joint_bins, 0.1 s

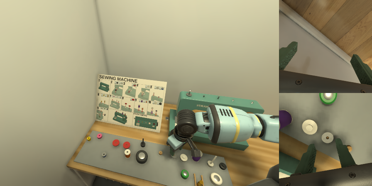R joints 81 57 -87 116 67 -79 44, 396 -268 829, 1 0 -100, -29 96 0, 41. L joints 3 8 0 33 2 -15 90, 46 355 372, 3 12 -99, -100 1 -3, 110. Torso joints 466. Base. Head -15 38. Camera 159 -23 1397, 76 -21 -61, -26 -96 0

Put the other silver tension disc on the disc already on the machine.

127 128 128 128 127 128 129 95 128 128 128 128 128 128 128 255 128 128 128 128 128 128
